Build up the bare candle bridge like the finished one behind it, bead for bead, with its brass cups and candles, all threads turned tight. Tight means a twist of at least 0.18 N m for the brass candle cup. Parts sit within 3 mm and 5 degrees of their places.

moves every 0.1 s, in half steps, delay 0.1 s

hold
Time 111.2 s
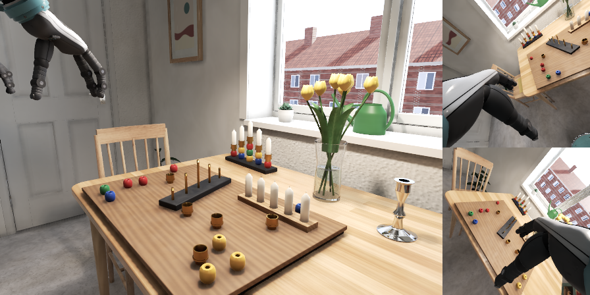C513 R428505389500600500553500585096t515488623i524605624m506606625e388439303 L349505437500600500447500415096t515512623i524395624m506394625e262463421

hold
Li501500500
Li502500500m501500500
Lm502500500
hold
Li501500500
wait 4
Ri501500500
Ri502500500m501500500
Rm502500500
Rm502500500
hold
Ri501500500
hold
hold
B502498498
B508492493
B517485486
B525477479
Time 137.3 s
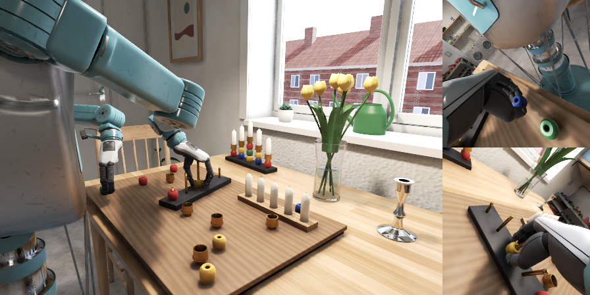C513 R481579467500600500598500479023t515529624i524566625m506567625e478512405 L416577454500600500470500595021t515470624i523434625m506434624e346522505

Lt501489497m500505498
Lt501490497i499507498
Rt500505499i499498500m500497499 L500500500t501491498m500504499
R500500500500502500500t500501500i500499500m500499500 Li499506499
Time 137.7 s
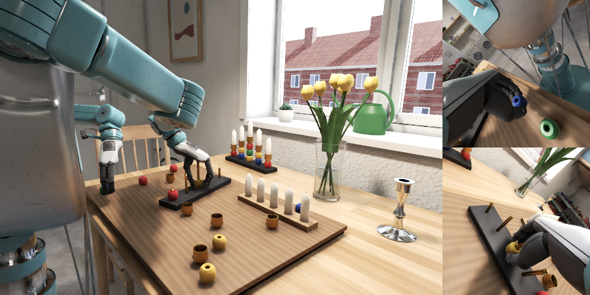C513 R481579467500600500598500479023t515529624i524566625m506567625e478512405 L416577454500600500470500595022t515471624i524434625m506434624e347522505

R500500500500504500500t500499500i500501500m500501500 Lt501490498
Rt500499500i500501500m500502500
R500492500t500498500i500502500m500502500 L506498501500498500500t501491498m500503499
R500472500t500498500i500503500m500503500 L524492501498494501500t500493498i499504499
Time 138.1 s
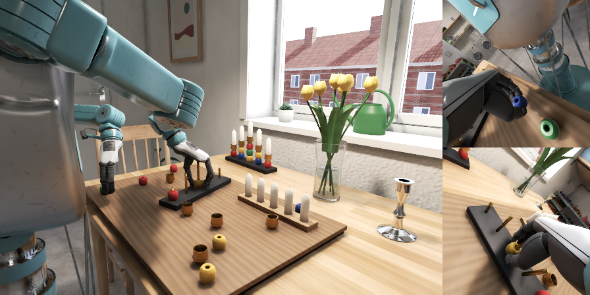C513 R482579467500600500597500477026t515527624i524568625m506568625e477512405 L416577454500600500469500595022t515471624i524434625m506434625e346522505

R500446500t500493500i500507500m500507500 L545484501500488500500t500495499i500503499m501502500
R500420500t500488500i500511500m500511500 L567476501500482500500t500496499m501501500
R507404496t500489500e531454497 L584470502500478500500
R528404488t500492500e546438491 L595466505500474500500
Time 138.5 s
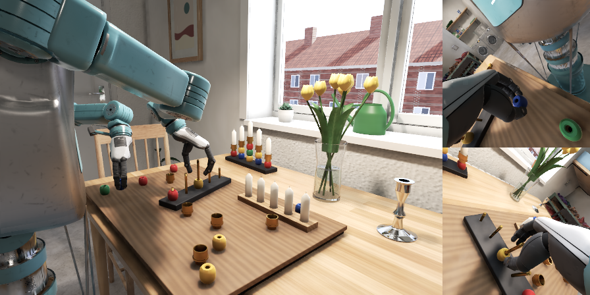C513 R482565467500600500597500477043t515519624i524576625m506577625e481508405 L427573454500600499460501592023t515472624i524434625m507434625e353525504

R553420475i499502500e558432476 L598464503500474500500t501496499
R576450460e565440457 L601464504500474500500
R594476451e563458442 L601464504500472500500t501495499m500502499
R603492446i500501500e559476431 L600464502502472499500t501493499i499504499m500503499
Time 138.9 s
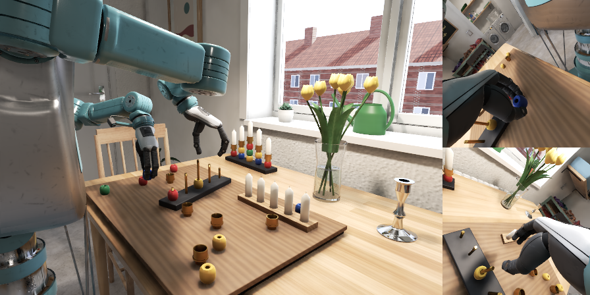C513 R494551461500600500597500478052t515514624i524580625m506580625e492496400 L448566455499600499443500582024t515472624i524434625m507434625e369528502

R604496448e550486432 L597466501502474499500t501492498
R604498448500498500500e544488431 L588472502500476500500
R602498449e538488432 L575482503500480500500i499505499m500504499
R601502447e531492436 L553498502501486497500t501493499
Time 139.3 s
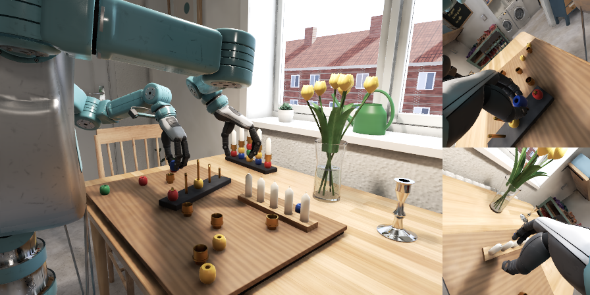C513 R513550451500600500598500478052t515513624i524580625m506580625e503492386 L465560455499600499430500572023t515472624i524434625m507434625e386528499

R601508447e525496442 L531510500501492497500
R602516449e519504444 Lm500503499
R599528451e513514452 L503504501t501494498i499503499m500502499
R591546453 Lt501496499m500501500
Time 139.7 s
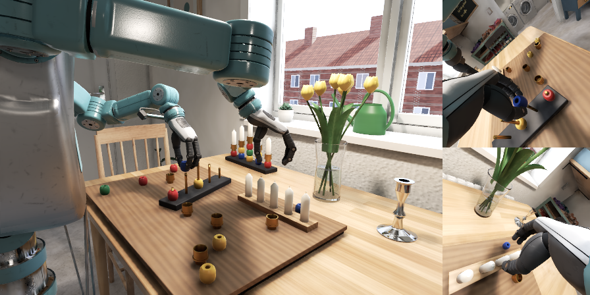C513 R537553439500600500598500478052t515513624i524580625m506580625e509491373 L473560456500600499425500567023t515472624i524434625m507434625e391528496

R578562459 Lt501497500i499502500
R557576470 Lt501496500
R535578481500498500500 Lt501494499i500503499m500502499
R516564492 Lt500496499i500503499m500501499
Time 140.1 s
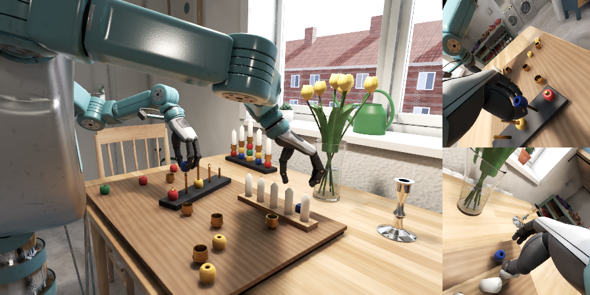C513 R552566431499600500598501478052t515513624i524580625m506580625e509497368 L473560456500600500426500567024t515473625i524434626m507434625e391528496

R506544499 Lt500497499i500502499
R500520500 Lt500498499
R500506500
R500500500 Lt500496499m500501500
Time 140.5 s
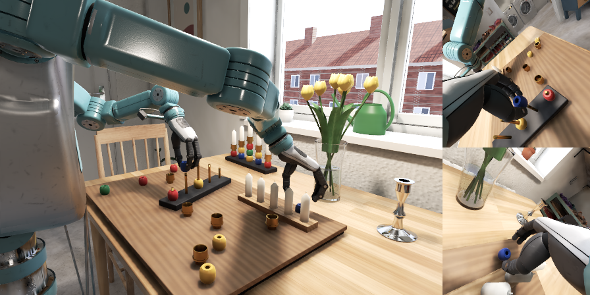C513 R554574430499600500598501479052t515513624i524580625m506580625e507502369 L473560456500600500426500567024t515473624i524434625m507434625e391528496

Lt501492498i499504499m500502499
Lt501488497i499506499m500504499
Lm500505499
R500504500t500504500i500496500m500496500 Li499507499
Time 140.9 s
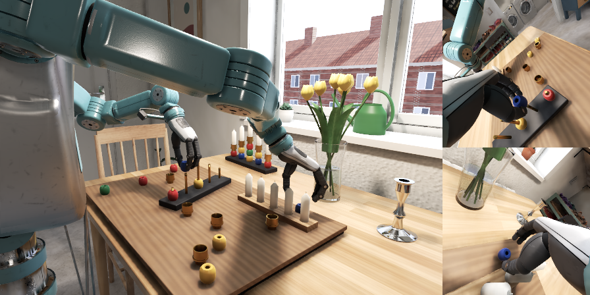C513 R554574430500600500598500479052t515513624i524580625m506580625e507502369 L473560456500600500426500567023t515472624i524434625m507434625e391528496

R498516501t500510500i500491500m500491500 L502502499t501491498i499506499
R497530499t500512500i500488500m500488500 L502508499501500502500t501492499i499505499m500503499
R497536499t500511500i500489500m500489500 L500516500t501495499i499504499m500502499
R499536498t500505499i500497499m500497499e491512512 L500524500t501496499i499503499m500501499
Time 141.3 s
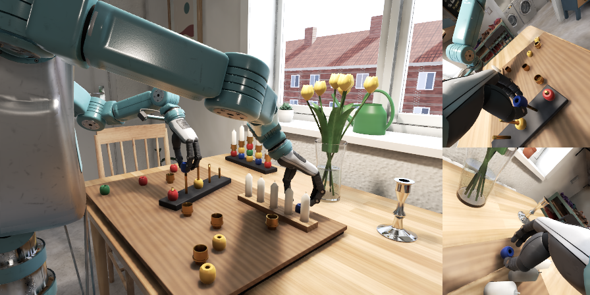C513 R553577430500600500598500479037t515521624i524573625m506573625e506503370 L473561456500600500426500567023t515472624i524434626m507434625e391528496

R500528500t500498500i500499500m500499500 L500536500t500497499i499502499
R501516502t500502500i500498500m500498500 L500548500t500498499m500501500
R500508500t501511498i499493499m500493499 L500558500
Rt503527492i498486496m500487495 L500558500t501494499i500503499
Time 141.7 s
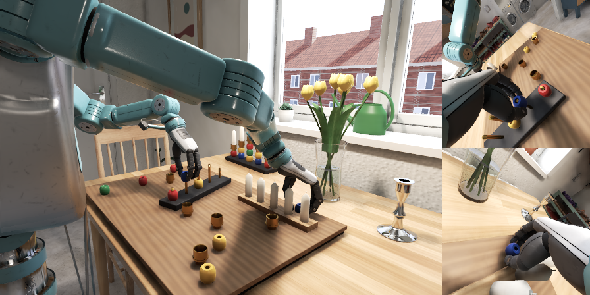C513 R553583430500600500598500479027t515525624i524567625m506567625e505506372 L473570456499600500426499567024t515473624i524434625m507434625e390530494

Rt504534486i498482494m499483493 L499546498t501490498i499505499m500503499
R500496500t503527489i498486495m499486494 L500528500t501488497i499506498m500505498
R500484500t502523492i498488496m500488495 L500512500t501490498i499506499
R500472500t501515496i499492498m500491497 Lt501491498m500504499
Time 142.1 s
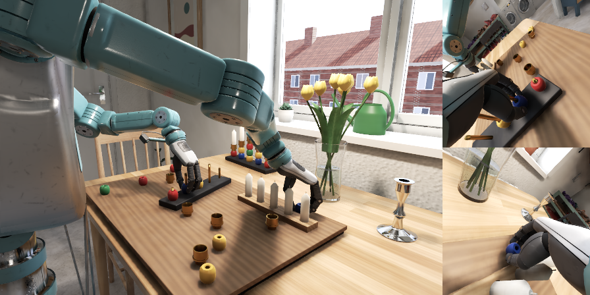C513 R553583430500600500598500479021t516529623i524565625m505565625e505506372 L473578456499600500426499567022t515472624i524434625m507434625e389533492

R500470500t500508498i500495499m500495498 L500500500t501492498i499505499m500503499
R500474500t500505499i500497500m500496499 Lt501493499i499504499
R500486500t500504499m500497499 Lt500495499i499503499m500502499
Rt499502500i499499500m500498500 Lt500496499m500501499
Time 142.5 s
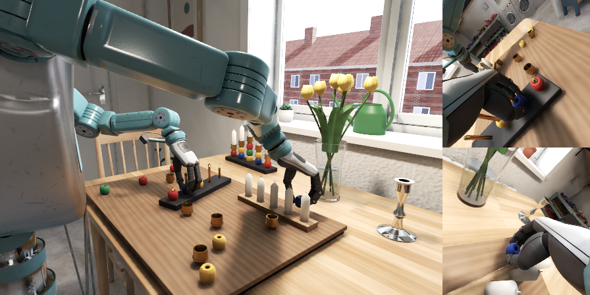C513 R553577430500600500598500479023t515527624i524565625m506566625e506503370 L473578456499600500426500567023t515472624i524434625m507435625e389533492

R500500500 Lt500497499i500502499
hold
R500498500t500503499m500499499 Lt501495499m500501500
R498484501499498498500t501502500i501500500 L500500500500502500500t500498500i500501500
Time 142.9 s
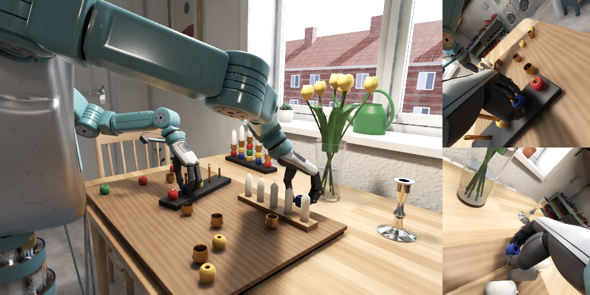C513 R553577430500600500598500479025t514526624i523565625m506566625e506503370 L473579456499600500426500567024t515473624i524434625m506434624e389533492

R495462503499496498500 L500500500500504500500t500500501i499500500m500499500
R485438514500494500500t501503499i500499499 Lt500501500i499499500
R469424526500490500500t500504499m500498500e514458492 L500498500t500502500i500498500m500498500
R448428541500488500500t500505499i499498500m500497500 L500484500t500502499i500497500m500497500
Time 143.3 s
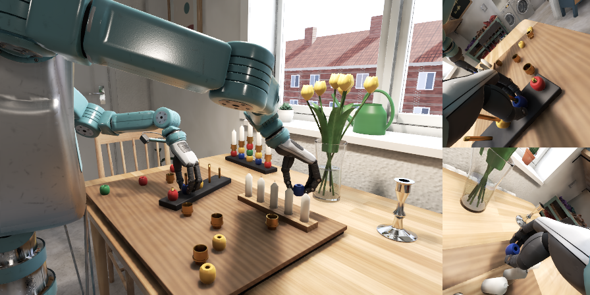C513 R551568432500600500598500483025t515526624i524565625m506566625e508500368 L473578456499600500427499568026t515474625i523433625m506433625e389533492

R428442554500488500500t500507499i500497500m500496500 L500462500t500504500i500496500m500496500
R416462566500488500500t500510498i499494499m500494498 L499436503500496500500t500509500i500491500m500490500
R413478568500488500500i499495499e485494552 L498414504500492500500t500511500i500489500m500489500
R411490569500488500500t500505499i500497500m500496499e479496558 L482416520500482500500
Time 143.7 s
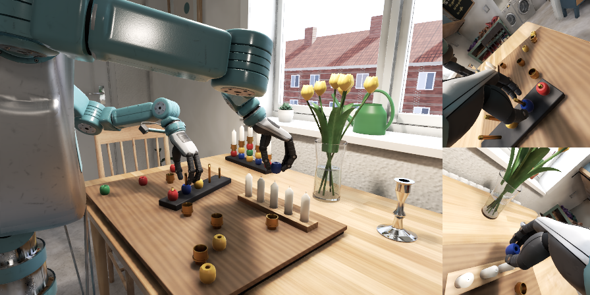C513 R538557442501600500600499491024t515527624i524565625m506566626e508494372 L473571456499600500426500567035t515478624i524428625m507428625e390531494

R409498570498486501500t500504499i500499499m500498499e472502562 L462436545500470500500
R407506571499486503500i500499499e467510565 L447468566500462500500
R409510570501488502500t500503499e463512565 L438496575500460500500
R412512571500488500500i500499500e455512568 L442516581498462501500
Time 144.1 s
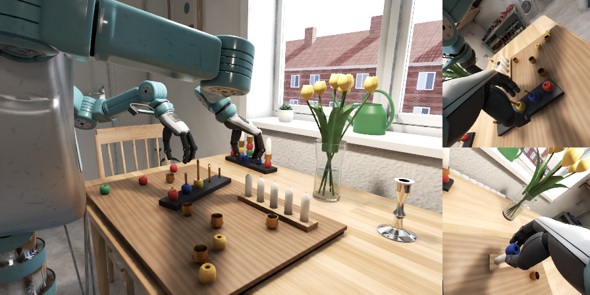C513 R516557459500600500600500501024t515527624i524565625m506566625e503495385 L465557466500600500413500548052t515487624i524420625m507420625e382527500

R411510569500486500500t501504499e449512566 L448526584500462500500
R416510566500488500500t501505499i500498500m500497499e448510560 L457530590500462500500
R422510560502490499500t501506499e446514554 L467530595500462500500
R438510548502492499500e452522541 L478530598501460502500
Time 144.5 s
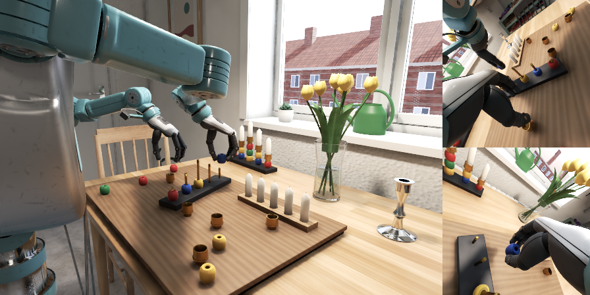C513 R498559473500600500600500510024t515526624i524565625m506566625e492497399 L455563484500600500403500522052t515487624i524420625m507420625e364526504

R457506533500494500500t500505499e465520526 L485528598501460502500
R478504518t500504499 L493528599500462500500
R491500508 L497528598500462500500
R498500501 L500526596502462499500
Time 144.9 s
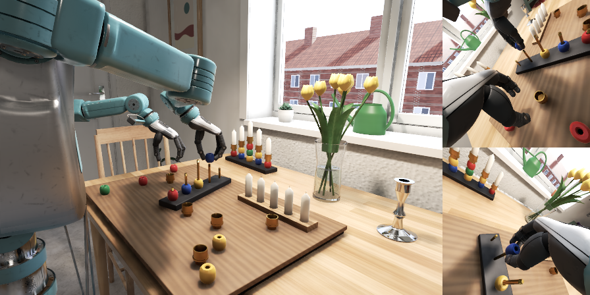C513 R490560479501600500599499513024t515526624i524565625m506566625e485500406 L452569505500600499400499494052t515487624i524420625m507420625e356525505

L503524589502466499500
L505520572502474499500
L504514549501482502500
L503506528501490502500
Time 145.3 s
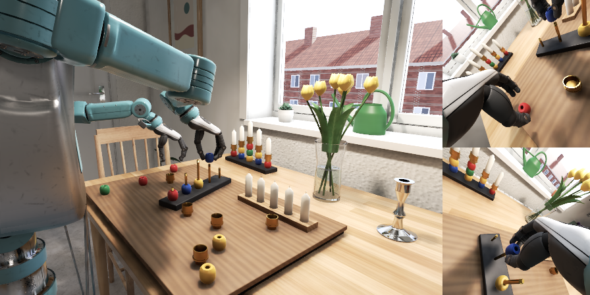C513 R490560479501600500599499513024t515526624i524565625m506566625e484500406 L452574522500600499404500472052t515487624i524420625m507420625e358526505

L502502511
hold
hold
hold
R498504501501498502500 L497514499502500499500t501495500i500504500m500503500
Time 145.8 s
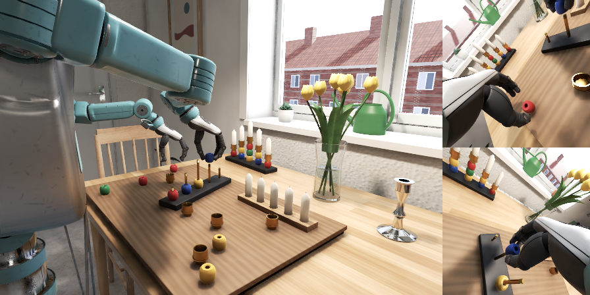C513 R490560479501600500599499513024t515526624i524565625m506566625e484500406 L453574525499600500405499469052t515487624i524420625m507420625e359526505

R498508501 L497528499501500497500t501489500i500509500m500509500
R498514501 L499538498t500487500i500512500m500511500
R500522500 L500538500t500490500i500511500m500511500
R500534500 L500532500t500493499i500503500m500503500
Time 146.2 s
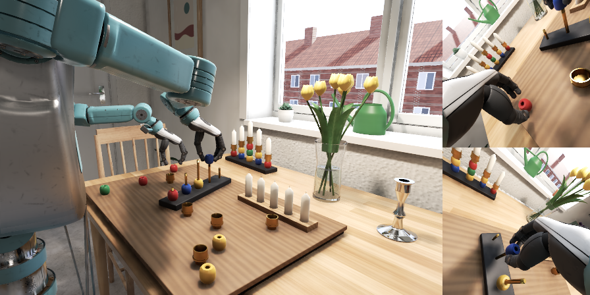C513 R490562479500600500599500514024t515526624i524565625m506566625e484501405 L453579525501600500405501469036t515478624i524428625m507427625e358527503

R500546500 L500520500t500501500i500501500
R500558500e477540498 Lt500500499i500501500m500501500
R500560500 L500502500t501486496i499509498m500508498
R500548500 Lt503471490i498515496m499515495
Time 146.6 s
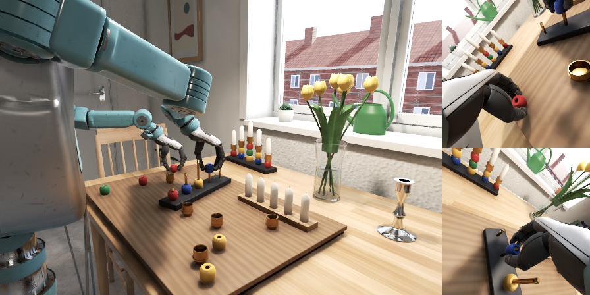C513 R490571479500600500599500514024t515526624i524565625m506566625e481507405 L452584525501600500405500469028t515474624i524432625m507431625e359529502

R500532500 L500498500t504465486i498518494m499517493
R500516500 L500486500t503470488i498516495m499515494
L500474500t503473489i498515495
L500468500t502479493i498512497m500511496
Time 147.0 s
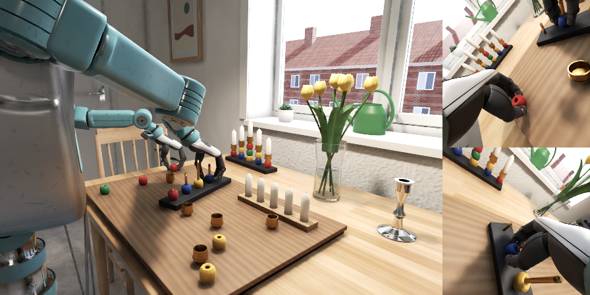C513 R490579479500600500599500514024t515526624i524565625m506566625e478511406 L452583525500600500405500469020t516470623i524435625m506434624e359528502

L500472500t501485495i498509497m500508497
L500482500t501490497i498506498m500506498
Rt501505499 Lt500494499i499505499m500504499
Lt500496499i499503499m500503499
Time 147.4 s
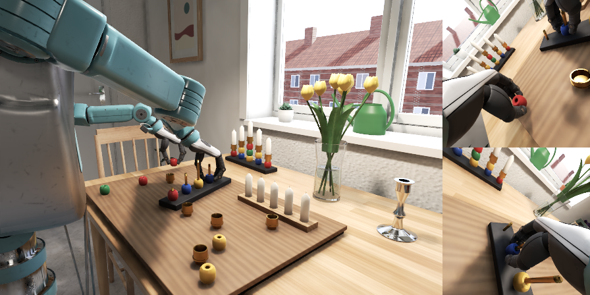C513 R490578479500600500599500514024t515526624i524565625m506566625e478511406 L452577524501600500405501469021t515471623i524435625m506434625e358527503

Lt500496499
Lm500502500
Rt500503500i500499500m500499500 Lt501493498m500503499
R500500500500502500500t499500500i500499500m500499500 Lt501488497i499505499m500505499
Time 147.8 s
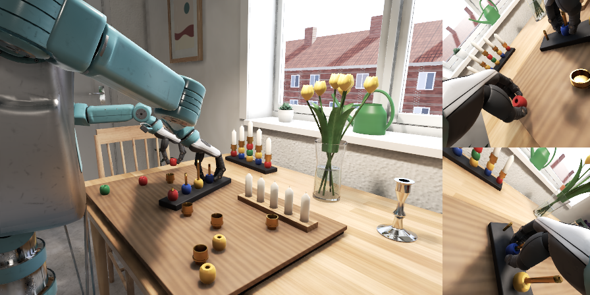C513 R490578479500600500599500514024t515526624i524565625m506566625e478511406 L452577524501600500405501469023t515472624i524435625m506434625e358527504

R500500500500504500500t500499500i500501500m500501500 L509498495500504500500t501486497i499507499m500507498
Rt500498500i500502500m500502500 L525494483500510500500t501485496i499508498
R500488500t500498500i500503500m500503500 L542488469500518500500t501487496
R500466500t500497500i500504500m500503500 L560482456500526500500t501490497i499506498m500505498
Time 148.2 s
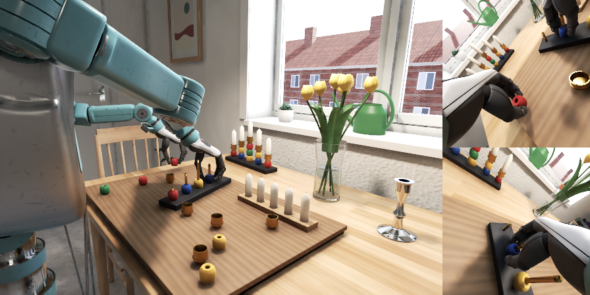C513 R490578479500600500599500512027t515525624i524566626m506567625e478511406 L454576523501600500404501472022t515471624i524435625m506434625e360527504

R502436499500496500500t500492500i500510500m500509500 L572480449501530502500t501493498i499504499m500504498
R501412497500490500500t500489500i500513500m500512500 L578478443500534500500t500494499m500503499
R508404483500482500500t500492500e558452472 L579476442500536500500i499503499
R520410460500470500500 L581474441500536500500t501492498
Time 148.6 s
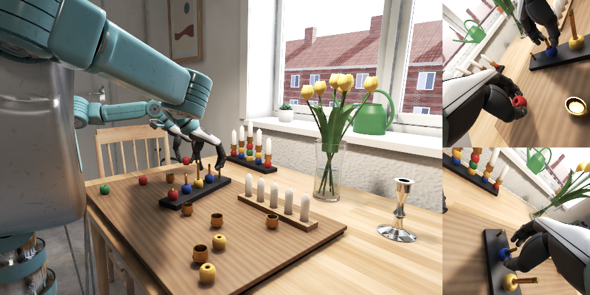C513 R490566479500600501599500516042t515518624i524575626m506575625e483506404 L469573513500600500400500493023t515472624i524435625m506434625e373527503

R532436431498462501500 L583474440500536500500t501492498
R542472408498460501500t500499500 L583476440500536500500
R545502397498460501500e575492374 L579480445500532500500i500504499
R543522394498460501500e561494366 L570486450500530500500
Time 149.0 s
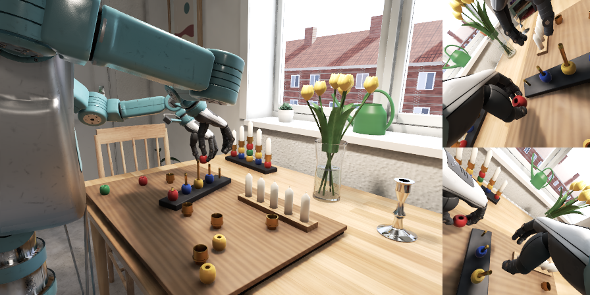C513 R495553469500600501593500536052t515514624i524580626m506580625e500499387 L484568502500600500401500516023t515472624i523434625m506434625e392523499

R536530394498460501500e545496364 L553496460502524499500
R524534391498460501500e529498365 L534508475502514499500
R513534391498460501500e517494363 L518514487500506500500
R506532391500462500500e504490366
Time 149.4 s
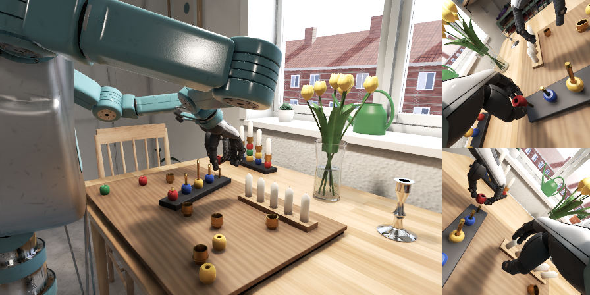C513 R503557446500600500579500562052t515513624i524580626m506581625e510498359 L497566492500600501407499536023t515472624i524435625m506434625e405519494

R500534390501462502500e492486369
R495534388499460503500 L500500500499500498500
R490532389498460501500
R488534390500462500500 L500500500500500500500
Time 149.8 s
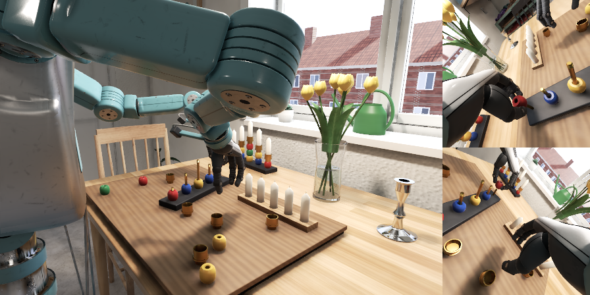C513 R504565420500600500555500584052t515513624i524580626m506581625e509496331 L498567491500600500407500537023t515472624i524435625m506434625e407519493

R484532395500462500500
R482528403500464500500
R484524421498472501500
R489518444498482501500
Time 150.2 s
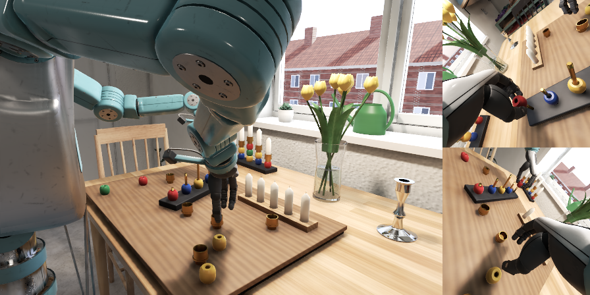C513 R500571398500600501529499596052t515513624i524580626m506581625e500491310 L498567491500600500407500537023t515472624i524435625m506434625e407519493

R493510466498490501500
hold
R501502497
R501502502500500500500
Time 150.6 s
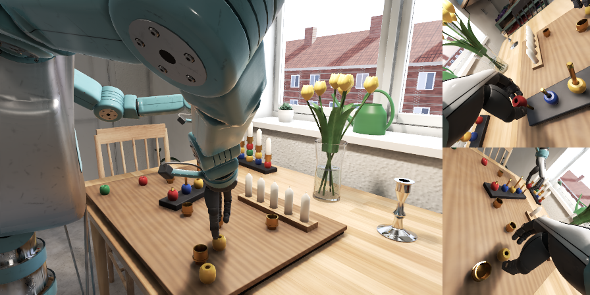C513 R499574390500600500521500598052t515513624i524580626m506581625e496489304 L498567491500600500407500537023t515472624i524435625m506434625e407519493

hold
hold
R500512500t500503500i499497500m500497500 L497502499
R499528498t500509500i499491500m500491500 L496508498
